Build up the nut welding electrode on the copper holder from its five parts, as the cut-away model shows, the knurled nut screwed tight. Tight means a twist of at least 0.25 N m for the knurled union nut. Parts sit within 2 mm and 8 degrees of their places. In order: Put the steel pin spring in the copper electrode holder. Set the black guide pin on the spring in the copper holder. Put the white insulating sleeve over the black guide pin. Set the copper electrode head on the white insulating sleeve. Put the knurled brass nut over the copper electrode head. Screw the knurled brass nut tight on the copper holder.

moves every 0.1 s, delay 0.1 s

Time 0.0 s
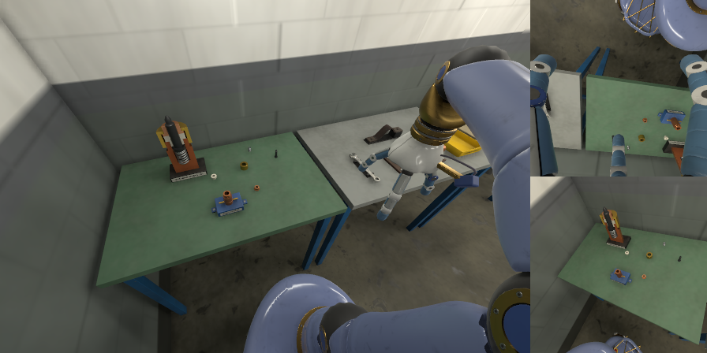C545 R573589326500600501400500505142t500418647i571541647m429541647e542530250

hold
B503500503
B509499511
B518497522
B527496532
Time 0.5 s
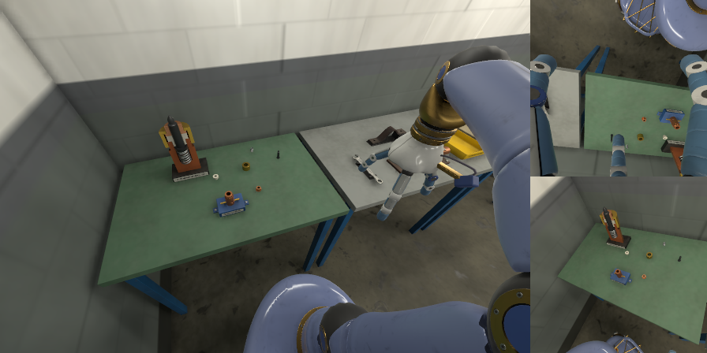C545 R573589326500600501400500505142t500418647i571541647m429541647e542530249

B534496541
B539496547
B542495551
B544495553
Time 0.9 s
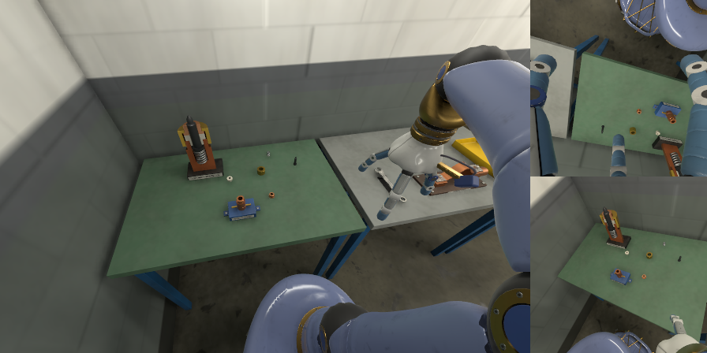C545 R573589326500600501400500505142t500418647i571541647m429541647e542530250

B543495552
B540495548
B535496542
B529496534
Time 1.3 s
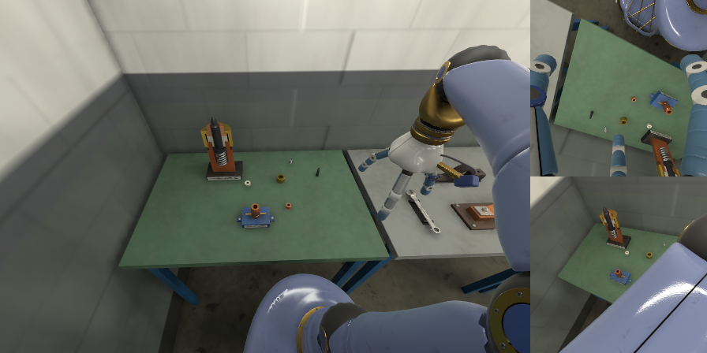C545 R573589326500600501400500505142t500418647i571541647m429541647e542530248

B520497524
B511498514
hold
hold
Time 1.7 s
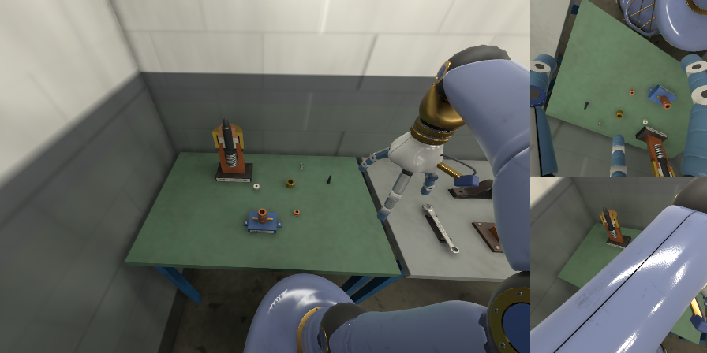C545 R573589326500600501400500505142t500418647i571541647m429541647e542530250

hold
hold
R498505508501502500500t500503500i498499500m502499500
R495511518501504500500t500508500i493496500m507496500
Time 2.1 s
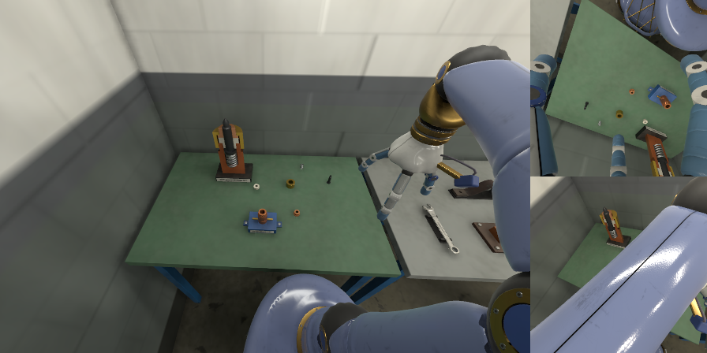C545 R573589326500600501400500506142t500418647i571541647m429541647e542530250

R493518529501505500500t500512500i490494500m510494500
R491523536502506501500t500510500i491495500m509495500
R489526540503506501500t500508500i491495500m509495500
R488527543503505500500t500506500i491495500m509495500
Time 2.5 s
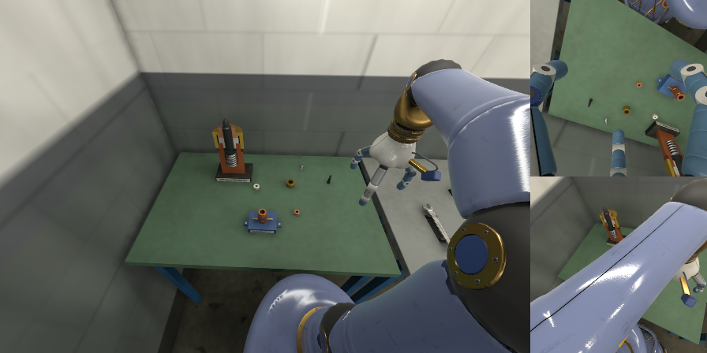C545 R570598339499600502401499514122t500431647i560535647m440535647e542530260

R489527544503505500500t500505500i491495500m509495500
R489527544503505500500t500506500i491495500m509495500
R489527544503505500500t500507500i491495500m509495500
R488528544503505501500t500507500i491494500m509494500
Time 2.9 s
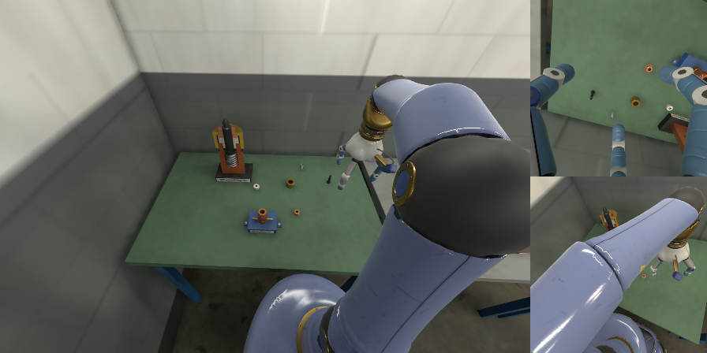C545 R566610359499600505402498522101t500438647i549529647m451529647e541532277

R488528544503505501500t500508500i491494500m509494500
R489527544503506500500t500508500i490494500m510494500
R489527544503506500500t500508500i490494500m510494500
R489528544503505500500t500508500i489494500m511494500
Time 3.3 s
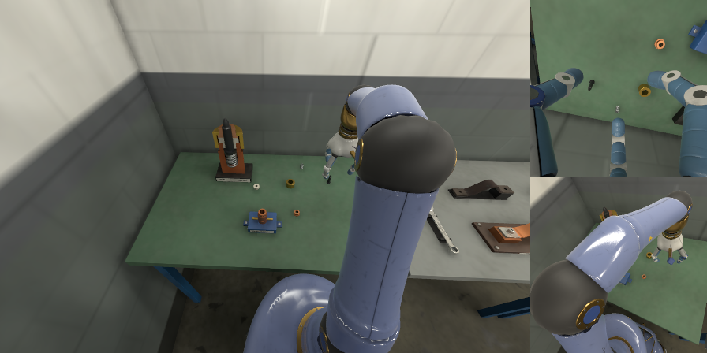C545 R561622378499600507405497530077t500448647i538522647m462522647e539538295

R489528545503505501500t500510500i489494500m511494500
R488527545503505501500t500512499i488494499m512494499
R488527545503505500500t500512499i490494499m510494499
R489528544503505500500t500512500i495497500m505497500
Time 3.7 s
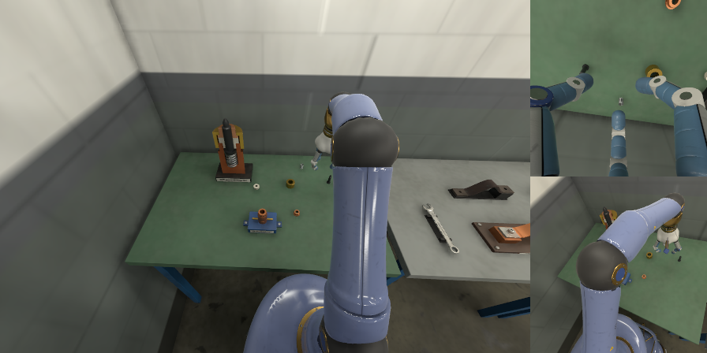C545 R557634397499600510407496537049t500461647i525515647m475515647e538549313

R489528544504506500500t500511500i497498500m504498500
R489527545504506501500t500505500m501500500
R489528544503505501500t500506498i489494496m511494496
R490529543503505500500t500502500i499500500m501499500
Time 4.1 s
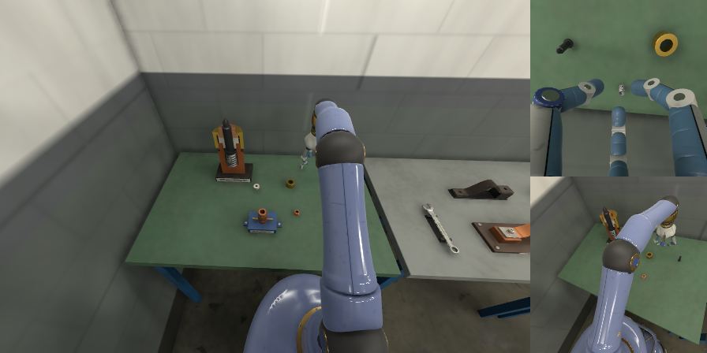C545 R552647417500599512411494544034t500472646i521512647m479512647e537565328

R491528538503506500500t500502500i497498499m503498499
R492525531503506501500t500509497i491495495m509495495
R495521521504505501500t500502501i503502501m497502501
R497516513503505500500t500500501i505503502
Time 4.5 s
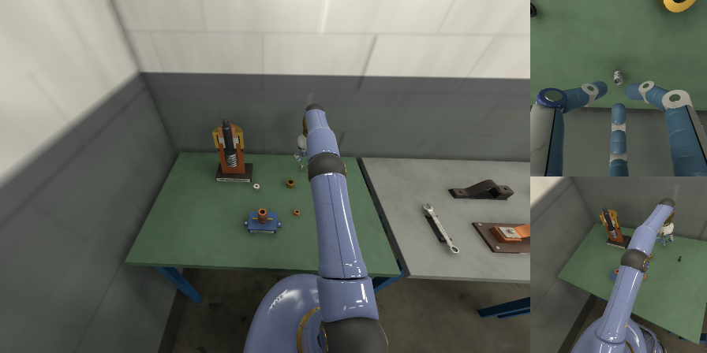C545 R549659431500599515415493552018t500479645i513507643m487507643e539590340

R498508506502503500500
hold
hold
hold
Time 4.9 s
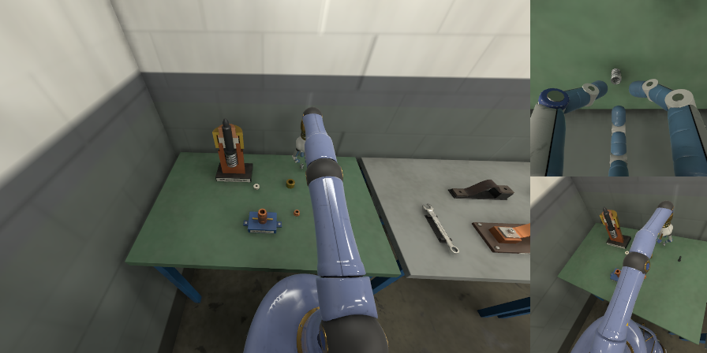C545 R548662434501599517416492554030t500477646i520512646m480512646e539595342

hold
hold
R501504501
R502509502501500500500
R503517504
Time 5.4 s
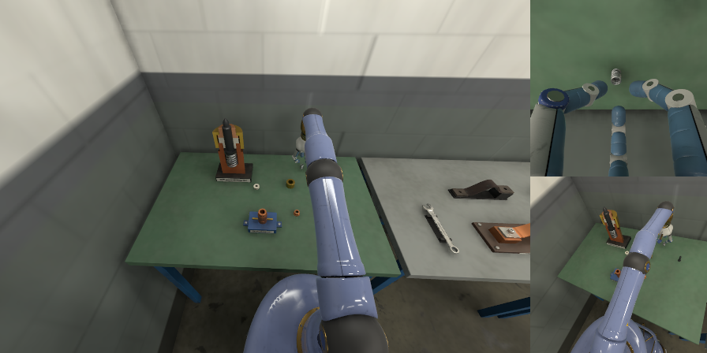C545 R549663434501599517416491554030t500477646i520512646m480512646e539596342

R503521504501500500500
R503521503501500500500
R501517502t500502500i498499500m502499500
R500511500501500500500t500505500i496498500m504498500
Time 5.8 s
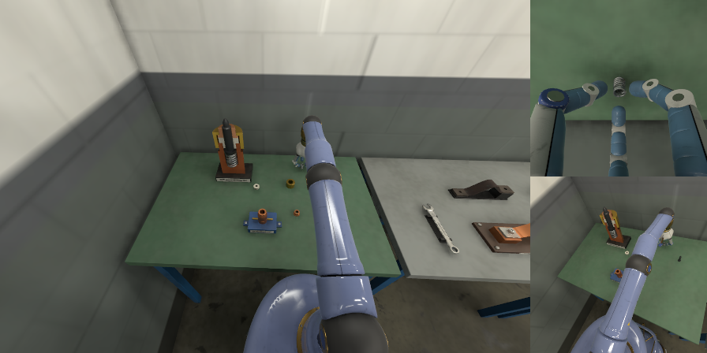C545 R550672435501598518416491554030t500477646i520512646m480512646e540601343

R500505500502500500500
R500501500t500505500i496497500m504497500
Rt500505500i496497500m504497500
Rt500505500i496497500m504497500
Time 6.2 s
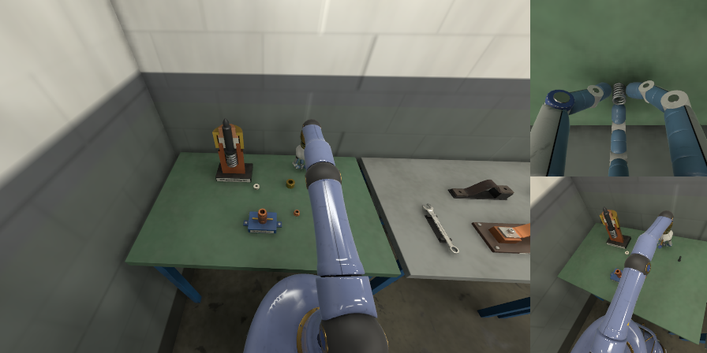C545 R550674435501598520416490554018t500483646i515509647m485509647e540600343

Rt500505500i496498500m504498500
Rt500503500i496498500m505498500
Rt500502499i496498498m504498498
R500495500499499500500t500506496i491494494m509495494
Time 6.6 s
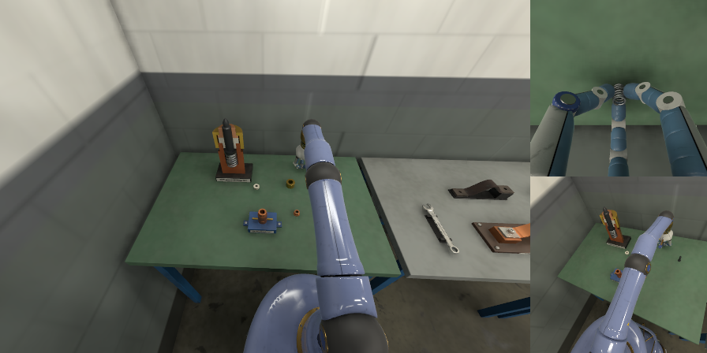C545 R550674435501598520416490554014t500486647i513508647m487508648e540600343

R500488499499496500500t500510494i486492491m514492491
R496482492499494500500t500511494m513493492
R489476482499494500500t500510495m512493493e484455489
R481476471499494499500e478444483
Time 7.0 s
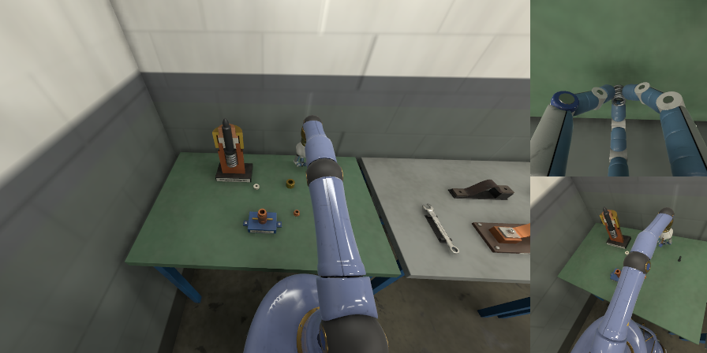C545 R548668433500598519413490549011t500487646i512507646m488507646e539596342

R477480463498493499500i488493493e479444476
R474484458498493500500
R473486457498494500500
R473487457498494500500
